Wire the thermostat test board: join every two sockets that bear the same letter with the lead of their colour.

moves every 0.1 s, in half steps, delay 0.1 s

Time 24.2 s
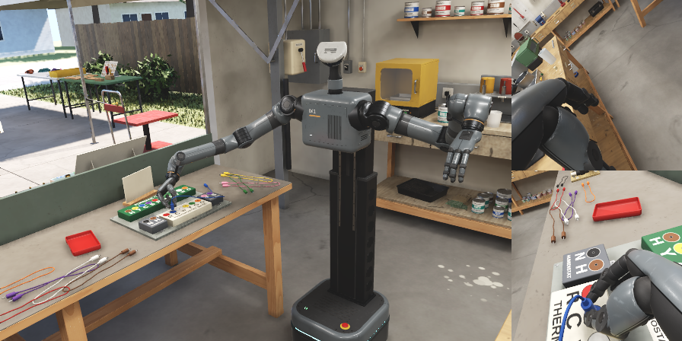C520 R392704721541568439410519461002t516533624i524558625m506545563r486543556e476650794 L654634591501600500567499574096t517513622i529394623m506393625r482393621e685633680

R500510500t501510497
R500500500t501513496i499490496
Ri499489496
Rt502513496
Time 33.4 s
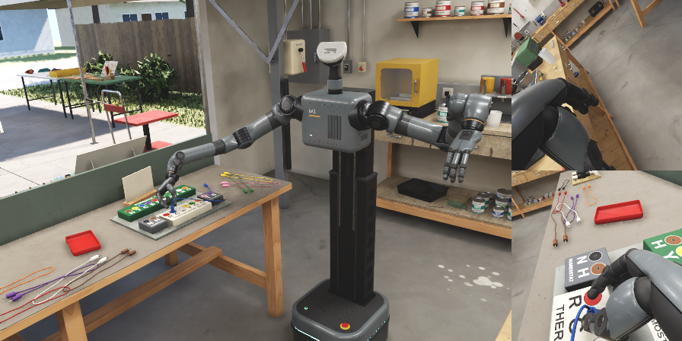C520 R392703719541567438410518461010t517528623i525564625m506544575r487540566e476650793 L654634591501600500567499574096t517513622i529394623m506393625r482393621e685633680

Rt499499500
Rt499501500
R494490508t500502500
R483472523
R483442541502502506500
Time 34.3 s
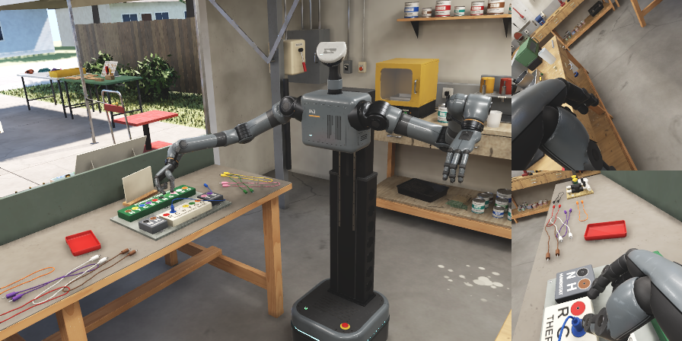C520 R389688732530573439407509465009t517528623i525565625m506544575r487540567e478646809 L653634591501600500567499574096t517513622i529394623m506393625r482393621e685633680

R549496594520518551500e594504613
R549498596528520549500e603530582
R547500596534520545500e610552552
R545498600541522541500e609556530
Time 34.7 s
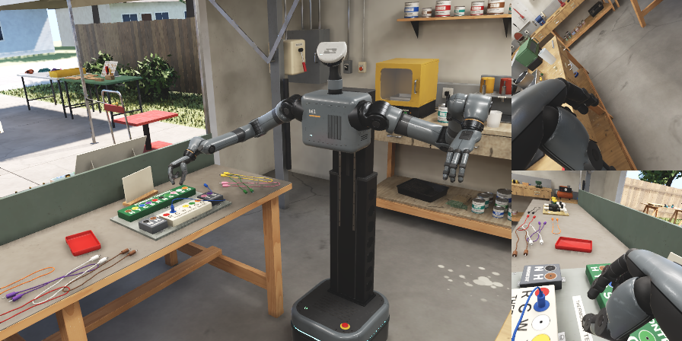C520 R397686753492587450405479478009t517528623i525565625m506544575r487540567e498648833 L653633591501600500567499574096t517513622i529394623m506393625r482393621e685633680

R542500604549524538500
R540504605553524530500
R540510605557524522500
R538518605560524514500
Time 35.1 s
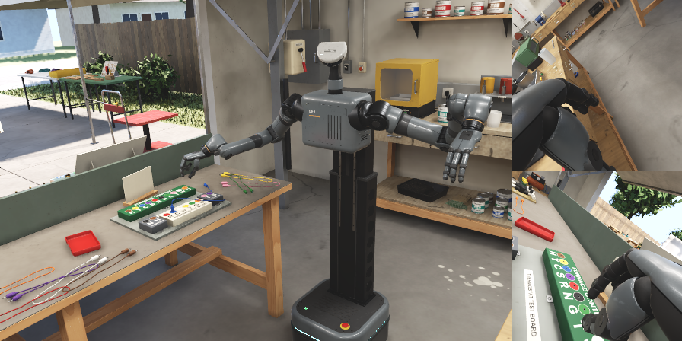C520 R405686776462591485410460483009t517528623i525565625m506544575r487540567e519658838 L654633591501600500567499574096t517513622i529394623m506393625r482393621e685633680

R536534603562524506500e540496513
R534548603564524498500
R532560605562524490500
R529568599557522486500
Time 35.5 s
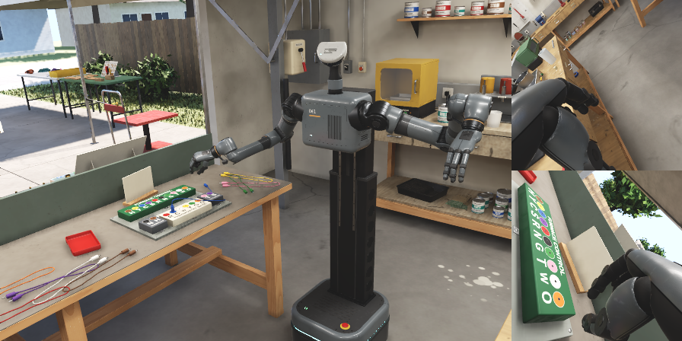C520 R413691799458585532409462481009t517528623i525565625m506544575r487540567e529658841 L654634591501600500567499574096t517513622i529394623m506393625r482393621e685633680

R523570577545518486500
R516566553528512487500e492504494
R509558526514506492500e492506492
R504544508e494510492
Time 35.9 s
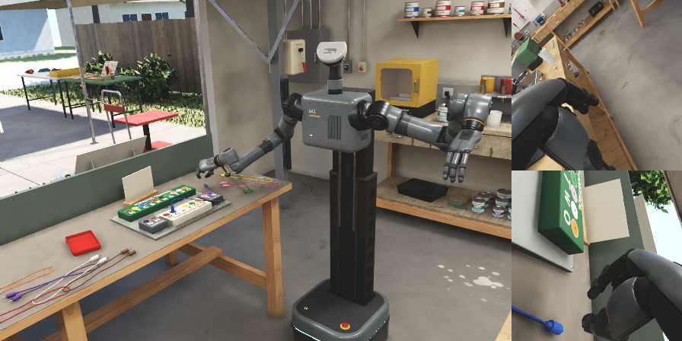C520 R419705817472573563404478483009t517528623i525565625m506544575r487540567e529658840 L653633591501600500567499574096t517513622i529394623m506393625r482393621e685633680

R502524500
hold
hold
hold
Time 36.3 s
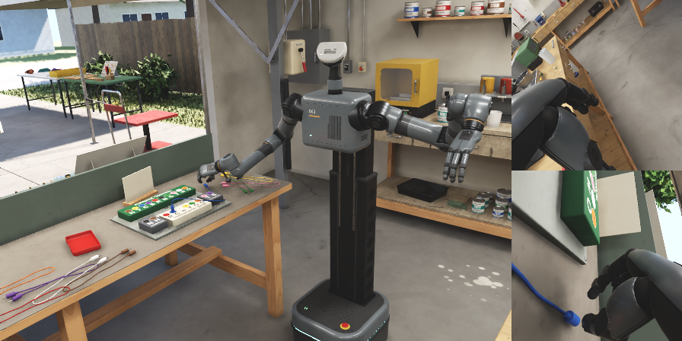C520 R419711818473571565404479483009t517528623i525565625m506544575r487540567e528659839 L654634591501600500567499574096t517513622i529394623m506393625r482393621e685633680

R500502504
R500504506500496500500
R500506508500494500500
R502506510500494500500
R502504512500494500500
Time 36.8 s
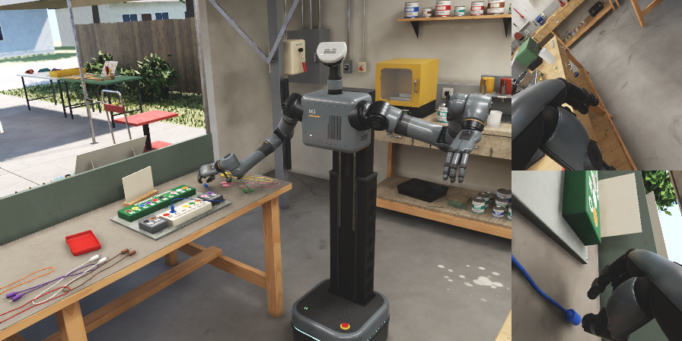C520 R419712819472571564404479481009t517528623i525565625m506544575r487540567e529658840 L653634591501600500567499574096t517513622i529394623m506393625r482393621e685633680

R502504510498494500500
R500504508498494500500
R500506508500494500500
R500506510500494500500
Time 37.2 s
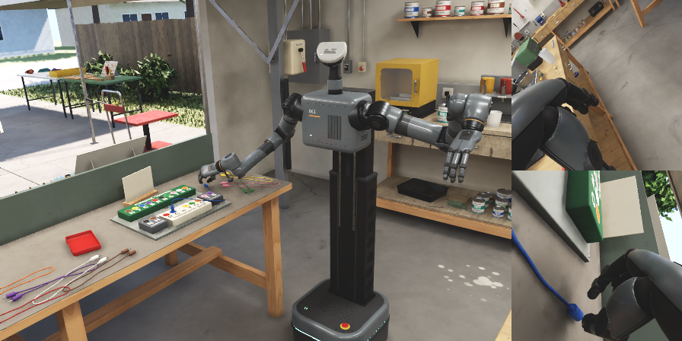C520 R419713821469572562405479477009t517528623i525565625m506544575r487540567e531657842 L653634591501600500567499574096t517513622i529394623m506393625r482393621e685633680

R502506510500494498500
R502508506
R502510504500498500500
R500512500
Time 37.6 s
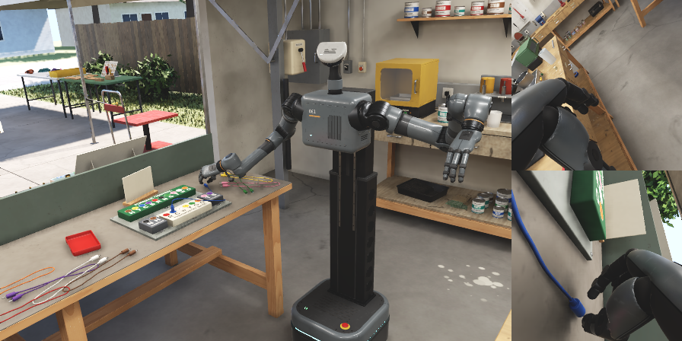C520 R419714823467572561406480473009t517528623i525565625m506544575r487540567e531655843 L654634591501600500567499574096t517513622i529394623m506393625r482393621e685633680

R500512500
R500510500
R500510500
R500512500
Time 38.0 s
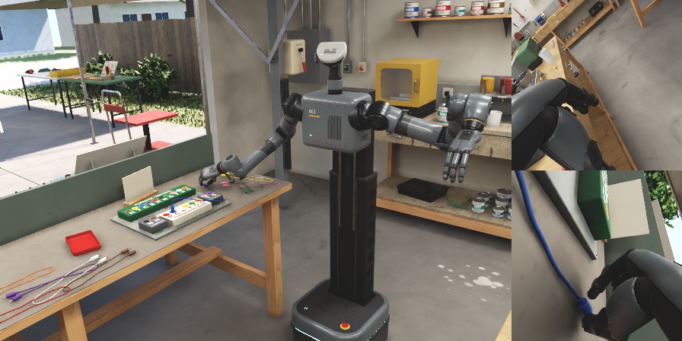C520 R419717823467572561406479473009t517528623i525565625m506544575r487540567e532657842 L653634591501600500567499574096t517513622i529394623m506393625r482393621e685633680

R500512500
R500500500
hold
hold
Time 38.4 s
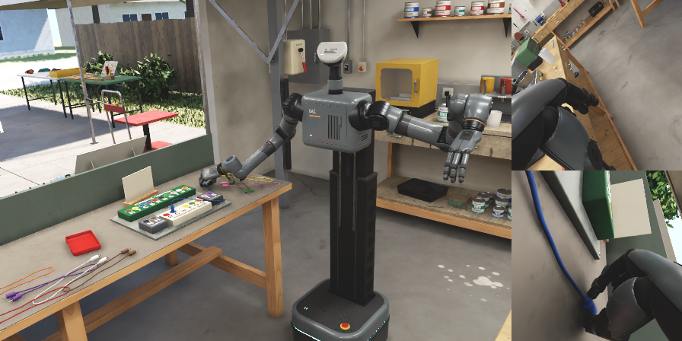C520 R420718823467572561406479473009t516529623i525565625m506544575r487540567e532657842 L654634591501600500567499574096t517513622i529394623m506393625r482393621e685633680

hold
hold
hold
R500506500i500498500
R500514500t501504500i500494500
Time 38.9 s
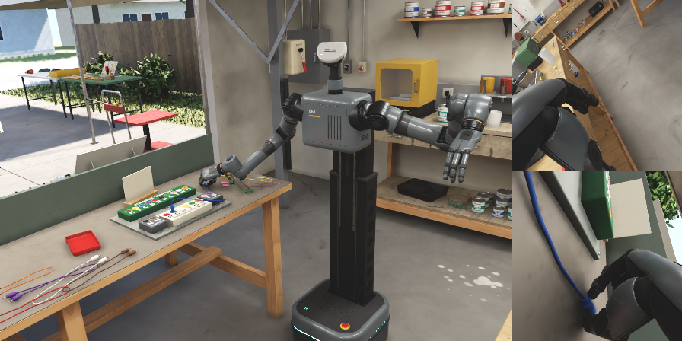C520 R419718823467572561406479473009t516529623i525565625m506544575r487540567e532657842 L654634591501600500567499574096t517513622i529394623m506393625r482393621e685633680

R500514500t501504500
R500514502t502504500i499494499
Rt501504500i499492499
Rt501504500
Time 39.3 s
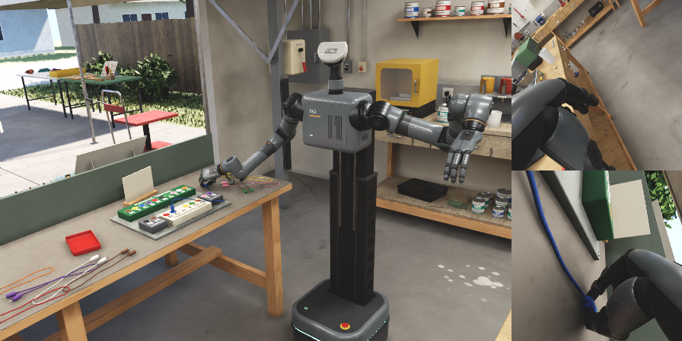C520 R419718823466571561406478473004t516532623i525561626m506544575r487540567e531658841 L654634591501600500567499574096t517513622i529394623m506393625r482393621e685633680

R502516504t501502500i499492499
R502512504t501503499i499493497
R502488504t502510497i499487495m500500497r500500497
R498458500496502498500t503517494i499480491
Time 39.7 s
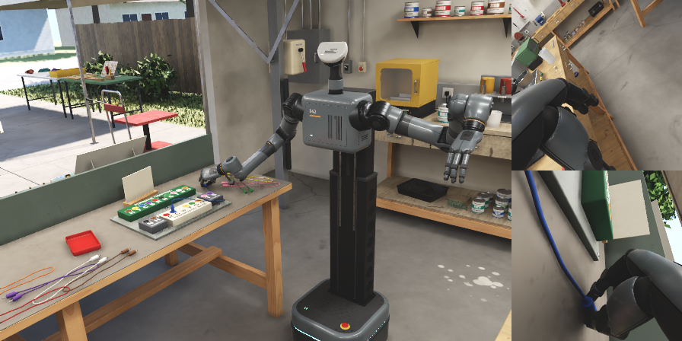C520 R419718822466572561406478473002t516533624i525559626m506544575r487540567e532658841 L654634591501600500567499574096t517513622i529394623m506393625r482393621e685633680

R479418481486504506500t503516495i499485494m500500497r500500497
R463396459474508509500t502510497i499491497m500500497r500500497e478488505
R446396440462512513500t503508498i499493498m500500497r500500497e462502491
R434408430453514514500m500500497r500500497e453518474
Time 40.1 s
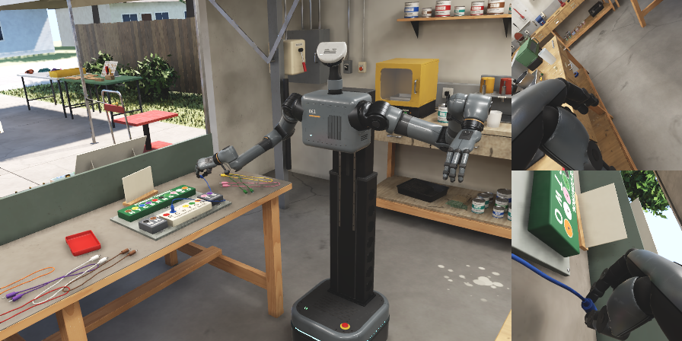C520 R414700817465578551406471480001t515534623i524558625m506544571r487540562e530655843 L654633591501600500567499574096t517513622i529394623m506393625r482393621e685633680

R427420425447514514500i499492497m500500497r500500497e443530460
R423432423444516512500i499491496m500500497e438534448
R419450419440518510500t503511497i499489496m500500497r500501497e430536434
R417466415438518506500t502509498i499491497m500500497
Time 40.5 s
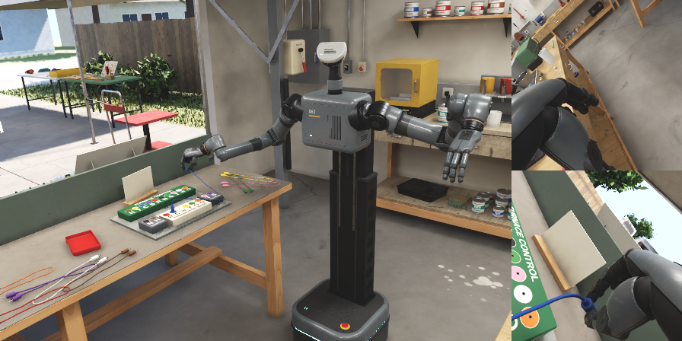C520 R398685800461590521409459506001t515533623i524558625m506544567r487540559e518661835 L653633591501600500567499574096t517513622i529394623m506393625r482393621e685633680

R415478413436518502500t503511496i499490496m500500497
R415486415436518500500t503513496i499488495m500501498r500501499
R415492415436518496500t504515495i499487494
R415494415438518492500t504516495i499485494r500502499e427494405
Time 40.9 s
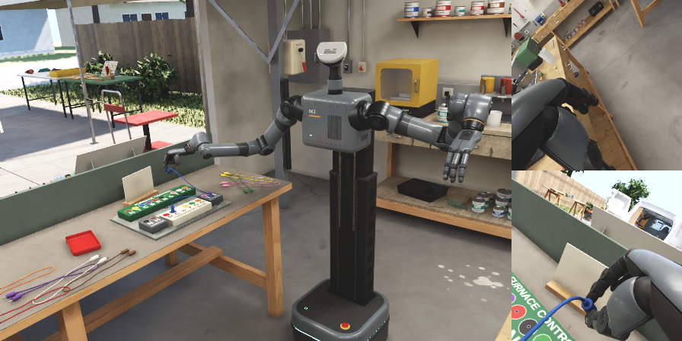C520 R379681780461590483412469536001t515534623i524557625m506545563r487542557e503667816 L653634591501600500567499574096t517513622i529394623m506393625r482393621e685633680

R415496415438518486500t505518494i499483493
R415500417439518484500
R419518421443518480500
R426538429451516480500
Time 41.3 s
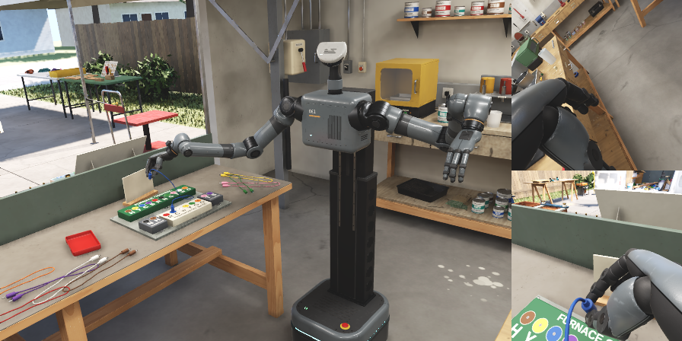C520 R361681760466578447416501555001t514534623i524557625m506545563r486543556e486663795 L653633591501600500567499574096t517513622i529394623m506393625r482393621e685633680

R453562456468510487500
R482578485
R500574504
R504556506
